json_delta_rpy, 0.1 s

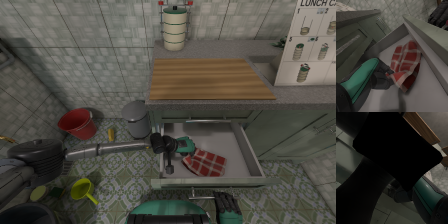R 219 -196 643, 85 1 -53, 53 0 85, 0, tips 15 46 122, 19 53 125, 5 45 123, -12 50 121, -27 61 109. L 389 -104 639, 3 -22 -97, -24 95 -22, 0, tips 15 -42 125, 20 -56 127, 6 -45 63, -10 -43 56, -22 -42 51. Base. Head 0 40. Camera 161 -1 1245, 64 0 -77, 0 -100 0

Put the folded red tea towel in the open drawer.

{"left": {"position": {"x": 1.9, "y": -0.2, "z": 0.5}, "rotation": {"roll": 0.1, "pitch": -0.1, "yaw": 2.4}}}
